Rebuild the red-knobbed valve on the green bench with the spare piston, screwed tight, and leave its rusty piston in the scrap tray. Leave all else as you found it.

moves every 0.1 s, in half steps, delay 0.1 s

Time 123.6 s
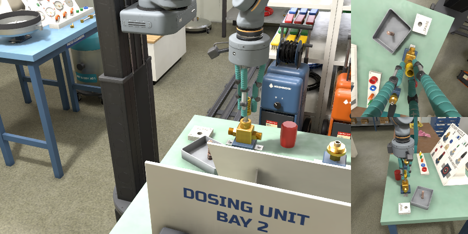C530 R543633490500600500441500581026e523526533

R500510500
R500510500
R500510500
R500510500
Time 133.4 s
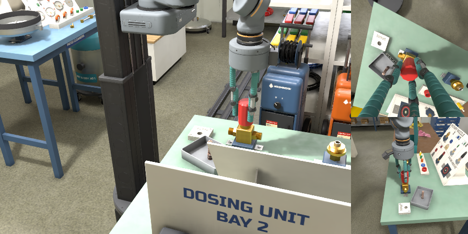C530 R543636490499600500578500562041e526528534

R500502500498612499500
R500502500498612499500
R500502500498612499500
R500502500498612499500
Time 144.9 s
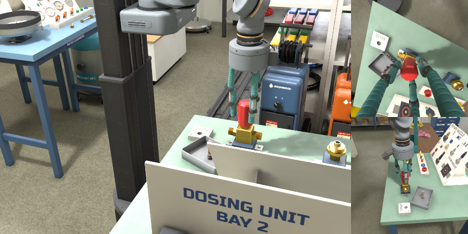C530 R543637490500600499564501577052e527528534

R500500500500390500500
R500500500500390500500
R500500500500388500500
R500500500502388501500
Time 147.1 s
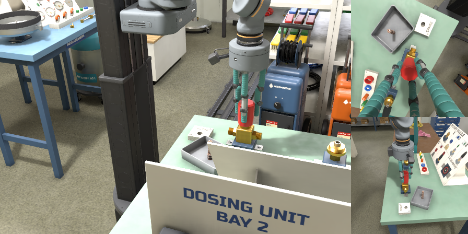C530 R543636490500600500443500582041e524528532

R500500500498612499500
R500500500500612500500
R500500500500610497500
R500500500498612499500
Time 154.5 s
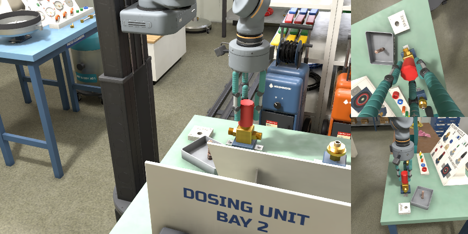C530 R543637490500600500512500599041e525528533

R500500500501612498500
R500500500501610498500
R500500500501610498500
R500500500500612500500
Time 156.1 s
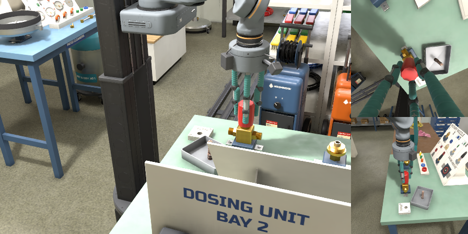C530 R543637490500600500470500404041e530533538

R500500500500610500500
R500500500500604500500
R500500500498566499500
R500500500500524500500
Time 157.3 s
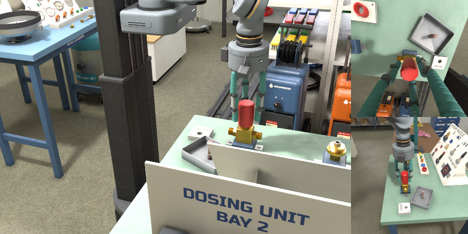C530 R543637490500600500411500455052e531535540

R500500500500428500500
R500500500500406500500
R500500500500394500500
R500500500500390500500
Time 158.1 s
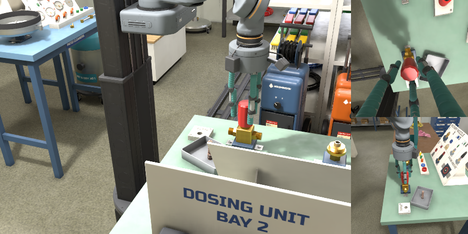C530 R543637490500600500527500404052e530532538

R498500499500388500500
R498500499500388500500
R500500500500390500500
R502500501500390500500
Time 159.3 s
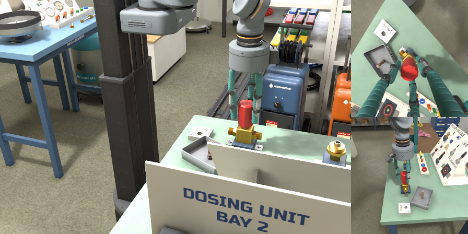C530 R543637490500600500536501593052e526528534

R500500500500390500500
R500500500502390501500
R500500500502390501500
R500500500500398500500
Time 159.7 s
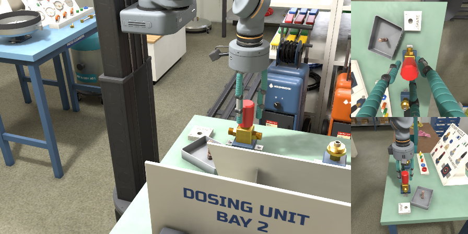C530 R543637490500600500456500590052e524528533

R500500500500414500500
R500500500500448500500
hold
hold
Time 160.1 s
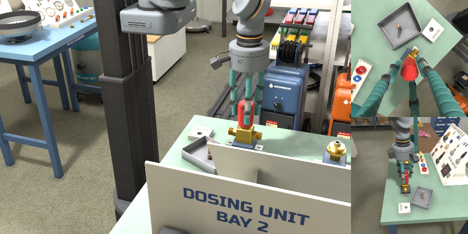C530 R543637490500600500417500556052e523528532

R500500500500500500460
R500500500500500500460
R500500500500500500460
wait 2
R500500500500502500460
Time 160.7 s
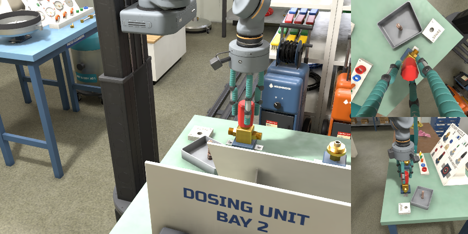C530 R543637490500600500417500556049e523528532

R500500500500502500460
R500500500500500500490
R500500500500500500490
R500500500500500500490
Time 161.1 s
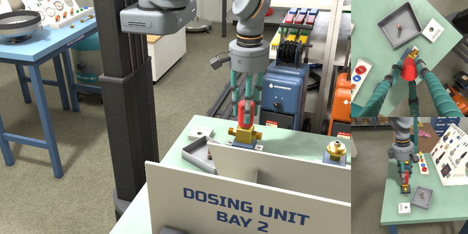C530 R543637490500600500418500557041e523528532

hold
hold
R500500500500542500500
R500500500500586500500
R500500500500604500500
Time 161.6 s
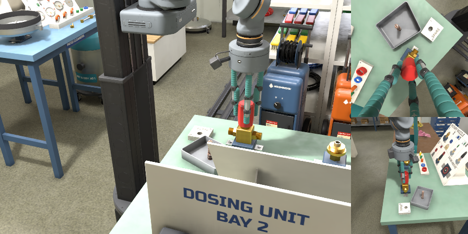C530 R543637490500600500425500566041e523528532

R500500500500606500500
R500500500500606500500
R500500500500606500500
R500500500498604499500
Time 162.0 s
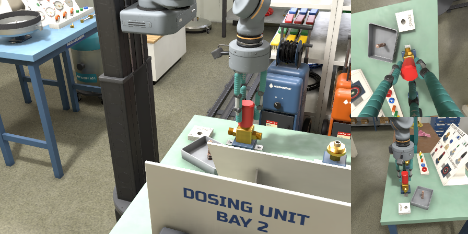C530 R543637490500600500493500600041e525528533

R500500500498604499500
R500500500500606500500
R500500500500606500500
R500500500498604499500
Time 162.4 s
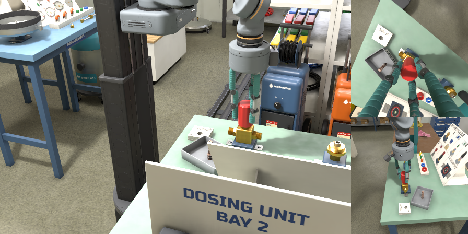C530 R543637490500600500566500575041e526529534

R500500500500604500500
R500500500500604500500
R500500500498606499500
R500500500500606500500
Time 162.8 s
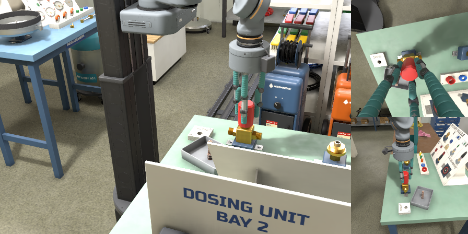C530 R543637490500600500600500508041e528530535

R500500500500606500500
R498500499498604499500
R500500500498604499500
R500500500500604500500
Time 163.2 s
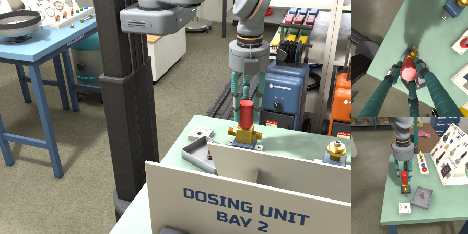C530 R543637490500600500576500435041e529531536

R500500500500604500500
R498500499498604499500
R500500500498602499500
R500500500500576500500
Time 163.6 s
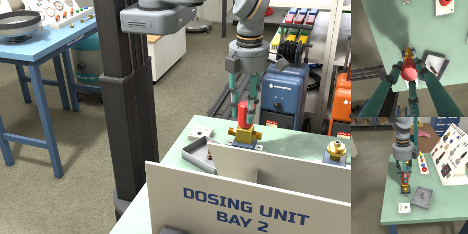C530 R543637490500600500508500400041e530533538

R500500500500550500500
R498500499500538500500
R498500499500536500500
R500500500500534500500
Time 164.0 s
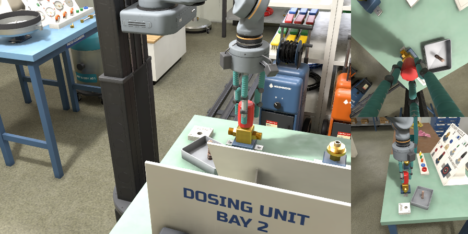C530 R543637490500600500464500407041e530534538

R500500500500534500500
R500500500500526500500
R498500499500518500500
R498500499500514500500
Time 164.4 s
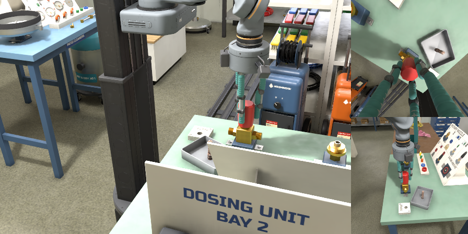C530 R543637490500600500445500417041e531534539

R498500499500514500500
R500500500500516500500
R500498500500514500500
R500498500500514500500
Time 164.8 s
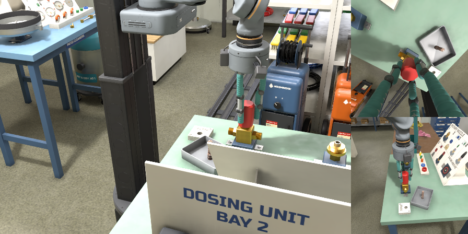C530 R543638490500600500437500422041e531535539

R498500499500514500500
R498500499500514500500
R498500499498516499500
R500500500500496500500
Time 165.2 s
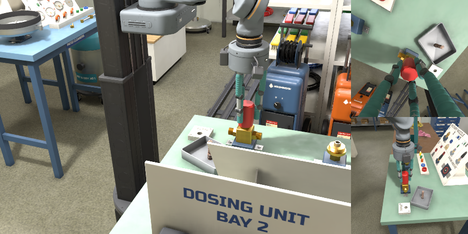C530 R543638490500600501431501427041e530535539

hold
hold
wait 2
R500500500500504500500
R500500500499510502500
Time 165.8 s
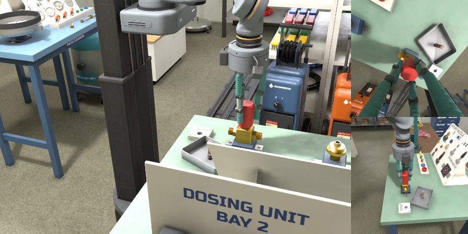C530 R543638490500600500432501427040e530535539

R500500500499510502500
hold
hold
R500500500500504500517
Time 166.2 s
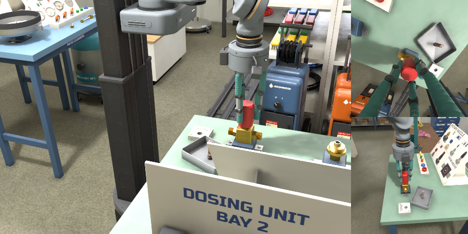C530 R543638490500600500430500429040e531535539

hold
hold
hold
R500500500499502502500
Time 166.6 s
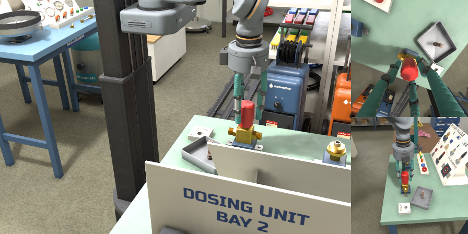C530 R543638490500600500428501430056e531535539

hold
R500492500500496500507
R500476500500488500500
R500458500500478500518
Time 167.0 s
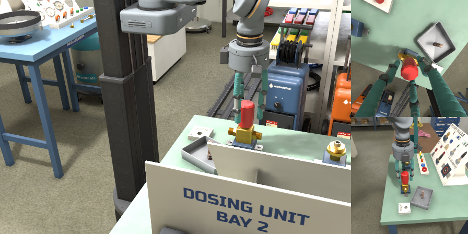C530 R543636490500600500430500429059e531534539

R500440500500470500500
R500432500500464500518
R500430500500462500500
R500432500502464501517
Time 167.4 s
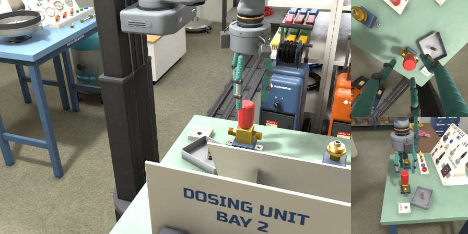C530 R543623490500600499448499414083e529528542

R498436499502466501500
R500446500503472500509
R500462500501480498500
R500480500500490500500
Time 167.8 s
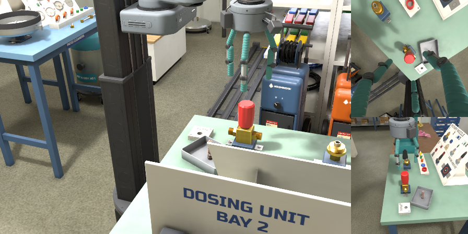C530 R543610490500600500469500405100e528522544

R500492500
hold
R500500500500500500500
hold
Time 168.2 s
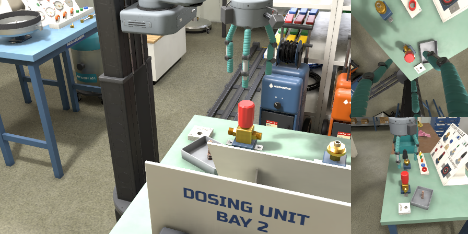C530 R543609490500600500472500404100e527521545

hold
hold
hold
hold
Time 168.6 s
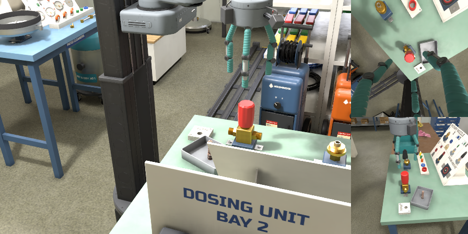C530 R543609490500600500472500404100e527521545

hold
hold
hold
hold
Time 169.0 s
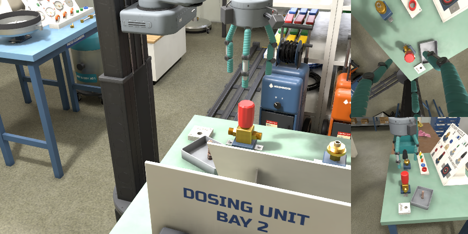C530 R543609490500600500472500404100e527521545

done
